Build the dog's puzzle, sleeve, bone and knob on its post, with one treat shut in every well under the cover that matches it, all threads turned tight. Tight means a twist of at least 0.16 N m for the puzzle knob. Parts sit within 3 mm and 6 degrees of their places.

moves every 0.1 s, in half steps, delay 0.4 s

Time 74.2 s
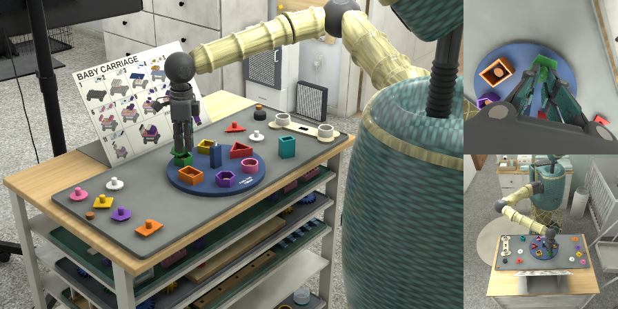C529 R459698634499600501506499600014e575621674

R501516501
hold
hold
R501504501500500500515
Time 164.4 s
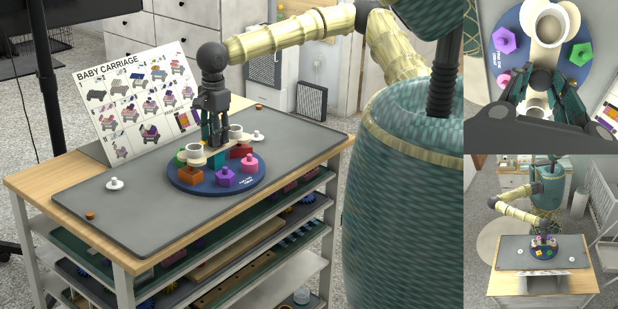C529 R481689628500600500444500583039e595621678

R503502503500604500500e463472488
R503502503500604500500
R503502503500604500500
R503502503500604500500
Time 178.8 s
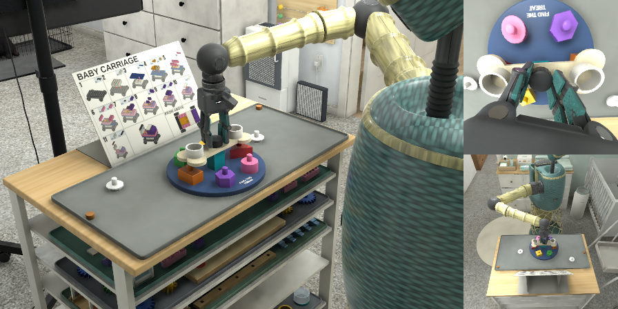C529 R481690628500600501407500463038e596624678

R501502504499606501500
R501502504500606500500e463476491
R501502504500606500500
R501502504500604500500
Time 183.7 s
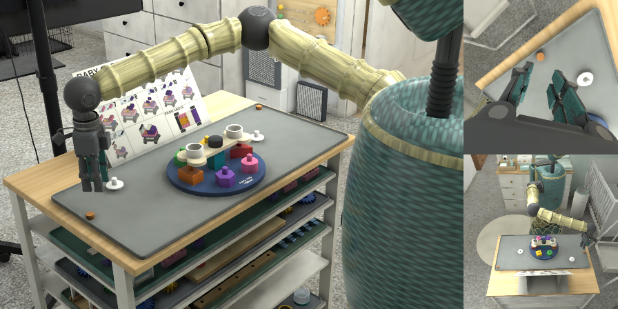C529 R407693571500600501506499600038e513617635

hold
hold
R500508503
R500518503
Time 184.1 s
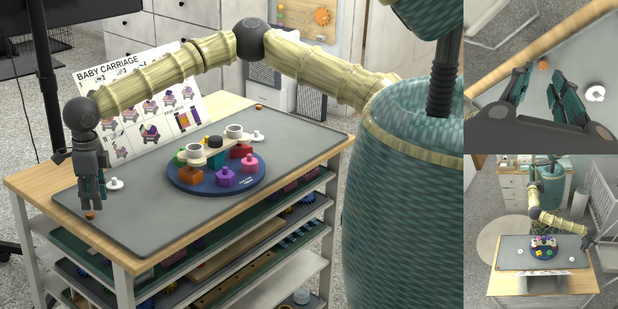C529 R405703569500600500503500600038e511623634

R500536503
R501544501
R503534503
R503516503
R501506501
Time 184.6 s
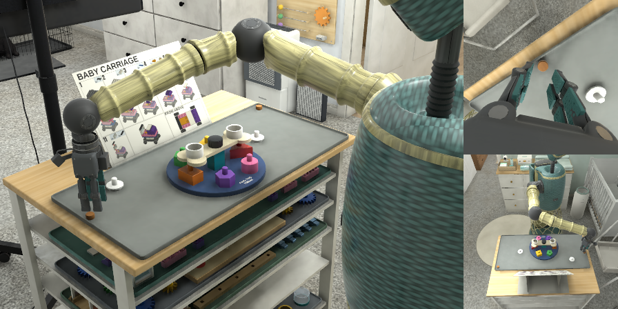C529 R405704570500600500503500600038e510624634

hold
R501502501500500500480
hold
hold
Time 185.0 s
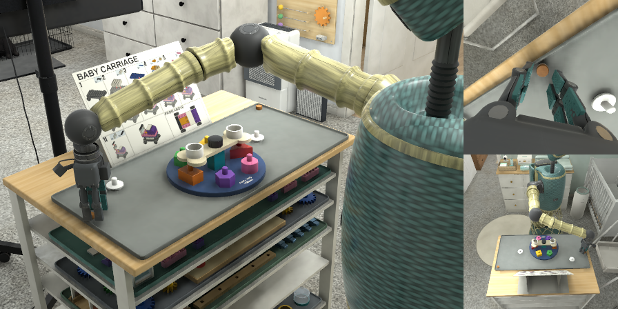C529 R405711570500600500503500600038e510627634

hold
R501498501
R501482501
R501462501
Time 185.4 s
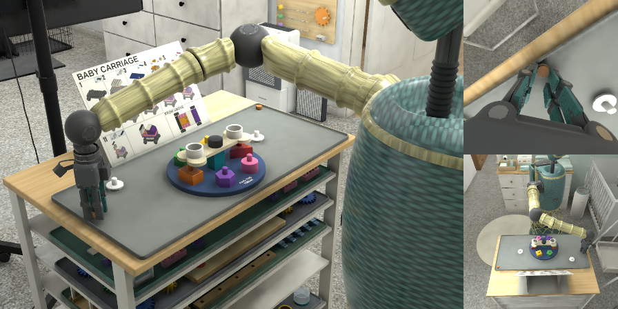C529 R405711570500600500503500600021e509627634

R503434503
R506414503
R513404510
R527406519
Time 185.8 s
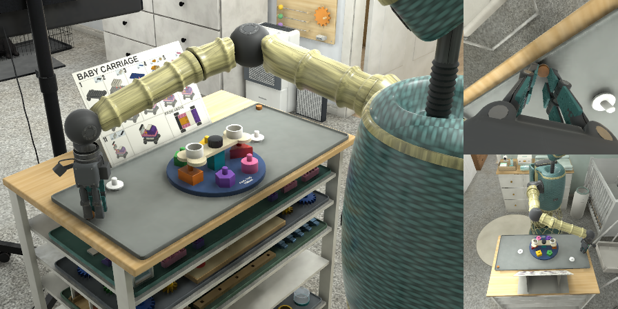C529 R405710570500600500503500600020e510626634

R546418533
R565436546
R576460554e539472526
R585482557e542484531
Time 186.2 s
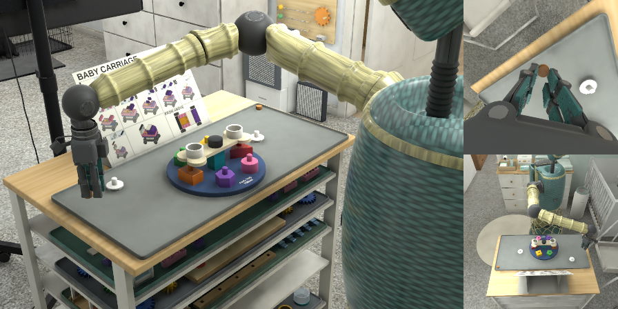C529 R406693570499600500503500600020e513617635

R589496561e546488533
R589500561e548490531
R590502563
R590504563
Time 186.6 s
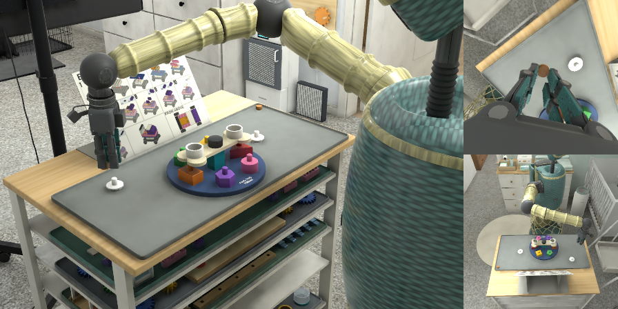C529 R419678579499600500503500600020e526610645

R589504561
R589504561
R589506561
R589510561
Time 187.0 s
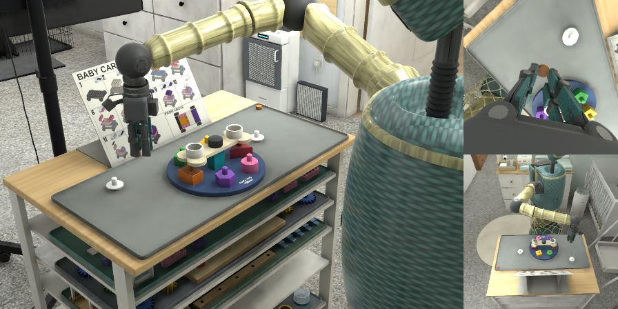C529 R438677591499600500503500600020e544610658

R583516558e548506517
R572526550e535510513
R545536531
R518538513
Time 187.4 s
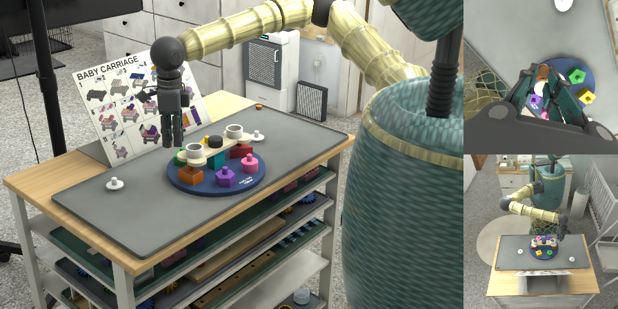C529 R457677604499600500503500600020e565612669

R503524503
hold
hold
R503502503
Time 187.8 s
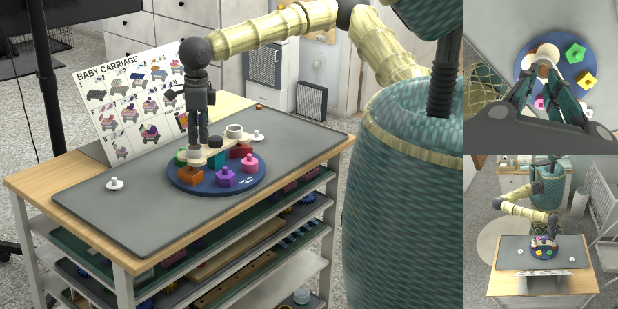C529 R471682614499600500503500600020e581617675

hold
R497502500
R496500499500500500510
hold
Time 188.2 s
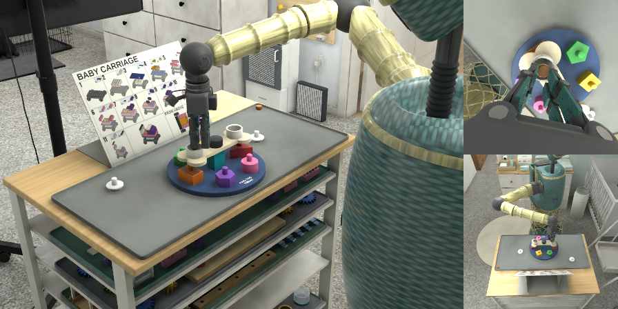C529 R471685614500600500503500600020e581618675

hold
hold
R500500503
R501484507
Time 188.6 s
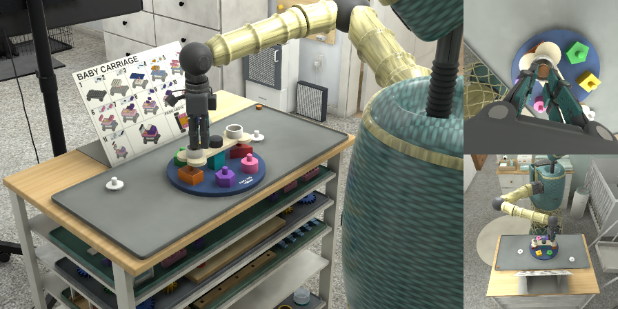C529 R471685614500600500503500600024e580618675

R507468516500500500507
R518464544
R529472572
R538484595
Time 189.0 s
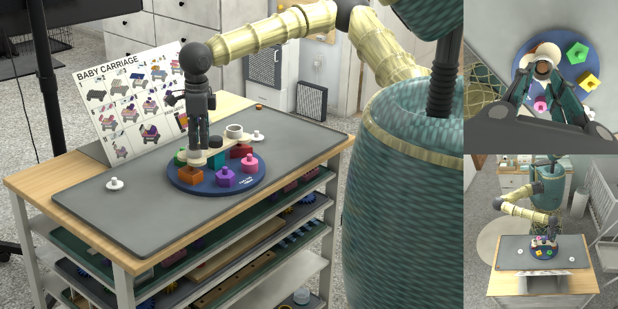C529 R471685614500600500503500600030e580618675

R540494601e534504506
R539500599e531510506
R539502599
R539502602
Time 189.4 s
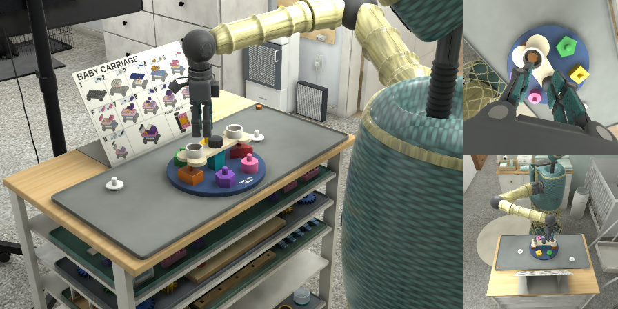C529 R473678620500600501504499600037e588617676

R540502601
R540502601501500501500
R540502601
R539502599
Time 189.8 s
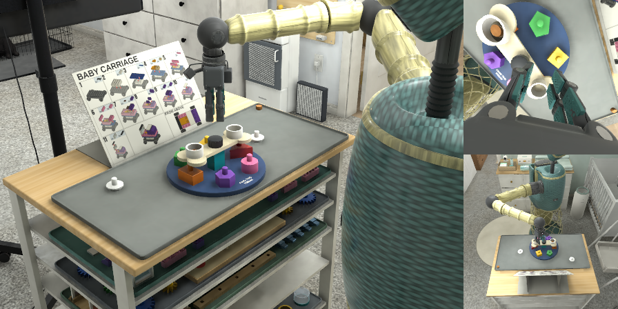C529 R481676641500600500504500600037e603623679

R538504601
R538502601
R539502599e508504500
R539502599
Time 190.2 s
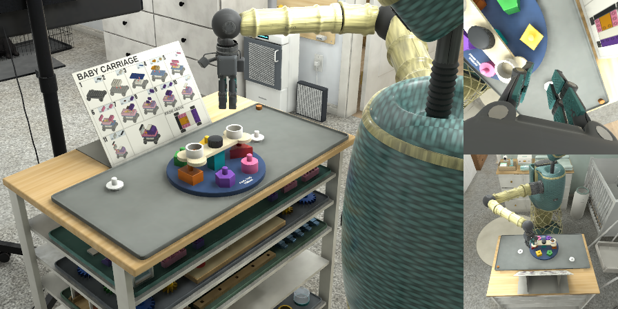C529 R491676665499600500504500600037e615627679

R539504602
R538502601
R539502599
R539502602
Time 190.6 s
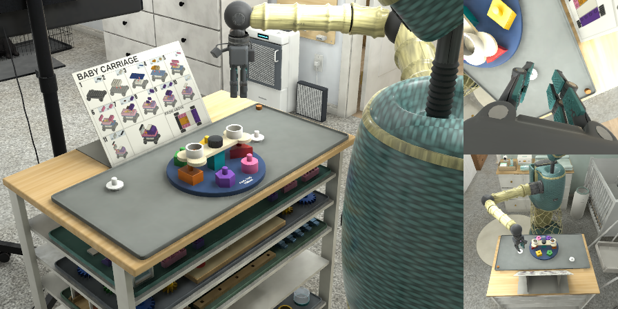C529 R500676687499600500504500600037e622631679

R538506601
R536516596
R536530594
R531554582
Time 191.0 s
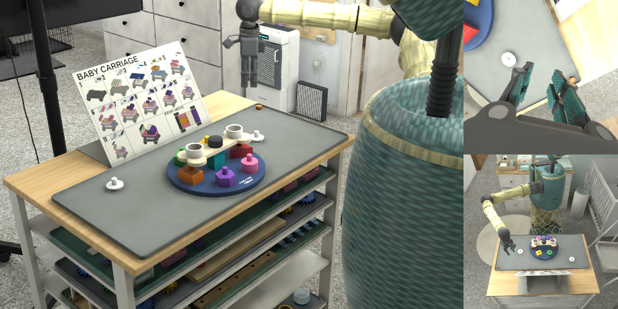C529 R509676708499600500504500600037e626633679

R524576567
R514590543
R506592523
R500576508
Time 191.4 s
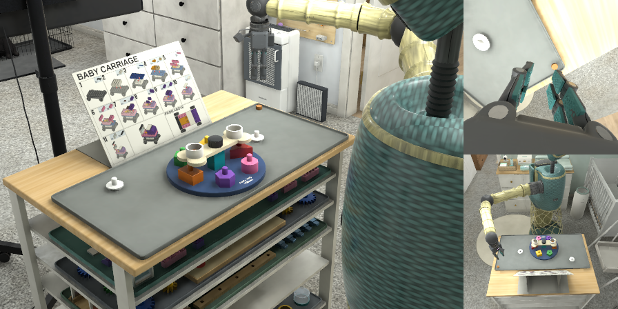C529 R517679729500600500504500600037e626634679

R500552503e506510500
R500526500
hold
hold
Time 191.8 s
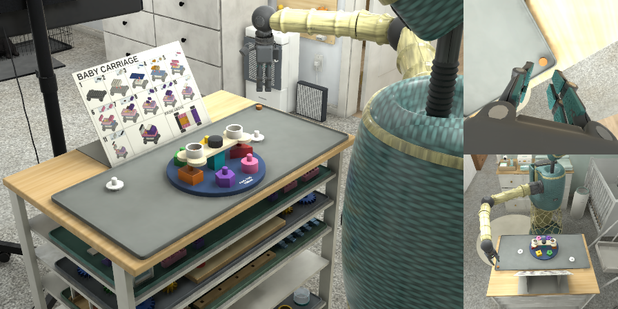C529 R521696739500600500504500600037e624637680

hold
hold
R499504501
R499506501
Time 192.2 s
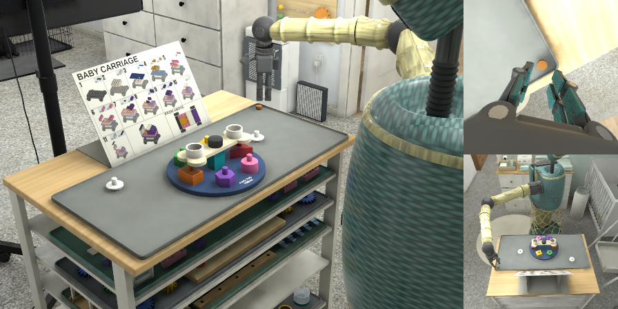C529 R521703740500600500504500600037e624639680

R497508500
hold
hold
hold
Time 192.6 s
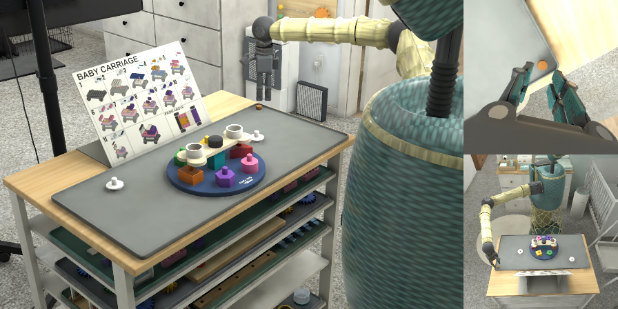C529 R521703739500600501504499600037e624639680

R501510501
R501518501
R500536503
R500546503
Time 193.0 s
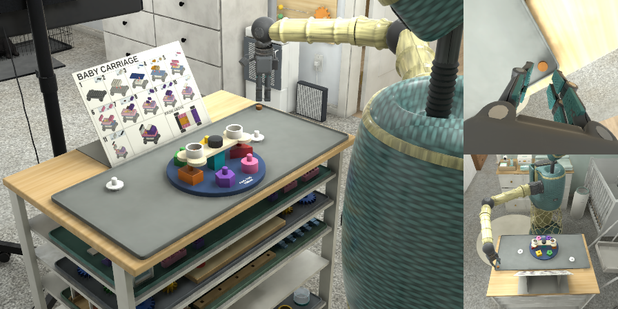C529 R520703739500600501504499600037e624639680

R500538503
R499518501
R500508500
hold
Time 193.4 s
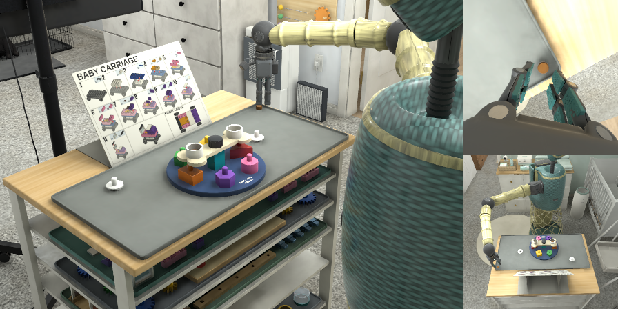C529 R521708739500600501504499600037e624640680

hold
R500502503500500500480
hold
hold
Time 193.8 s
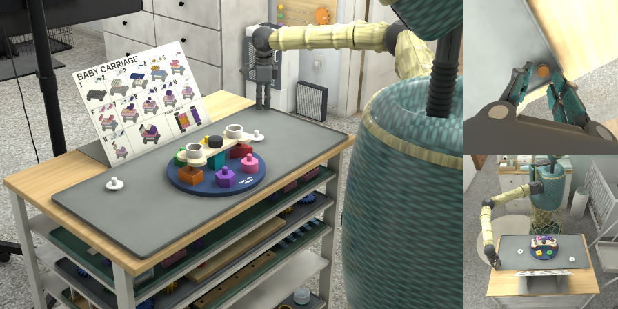C529 R520711739500600501504499600037e623640680

hold
R500502500
R500484500
R500460503
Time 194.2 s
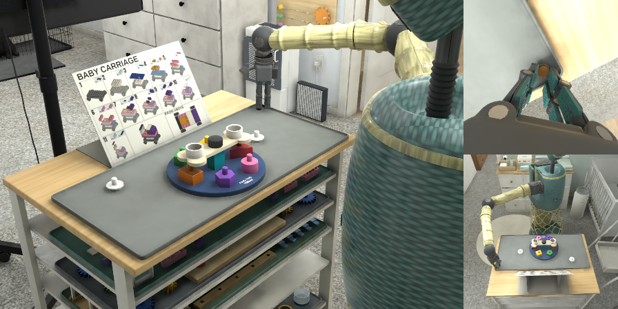C529 R520711739500600501504499600020e623640680

R500432500
R499410496
R494400483
R490404465
R483422438
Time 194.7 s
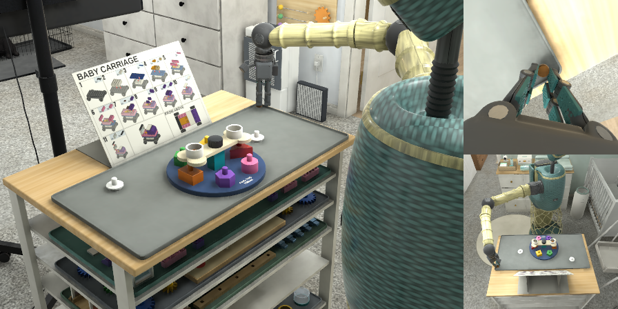C529 R521707739500600501504499600020e624640680

R481444415
R478468401
R477488397
R477502394
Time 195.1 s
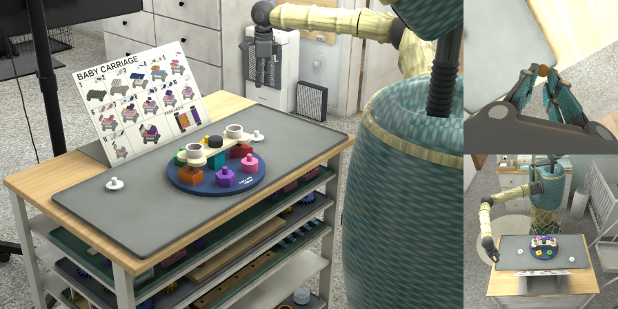C529 R520686735499600501504499600020e626635679

R477508394
R475506392e487490501
R475502392e477488503
R477504391
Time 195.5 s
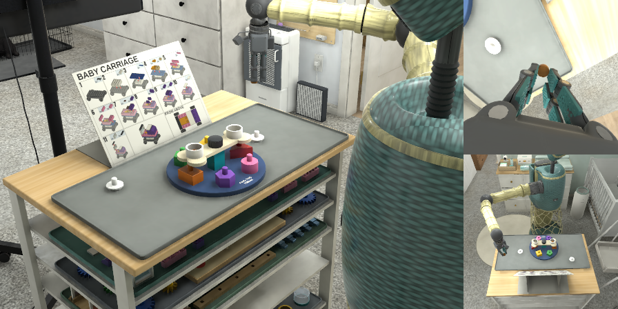C529 R515677715500600502504498600020e630635678

R477506391
R475506390
R475504390
R477506391
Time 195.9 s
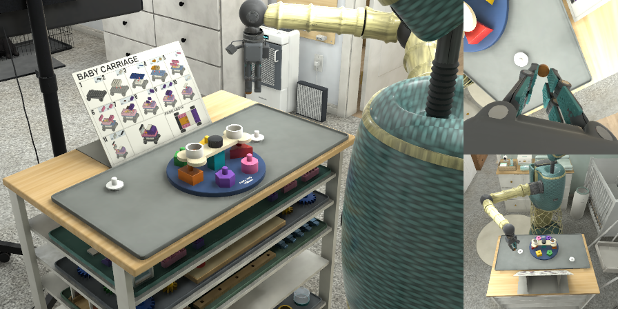C529 R510677694500600502504498600020e631635678

R475510392
R477518397
R479526408e426470502
R488536442
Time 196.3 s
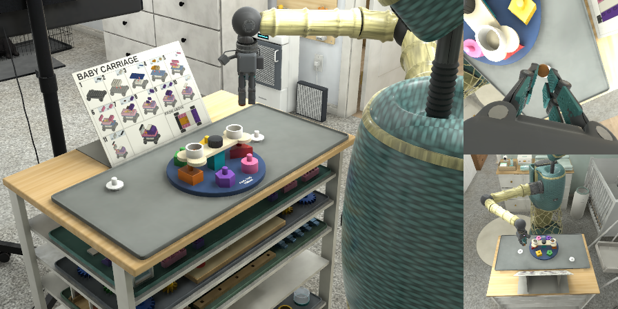C529 R504677668500600502504498600020e627632679

R496542476
R501528496
R501512499
hold
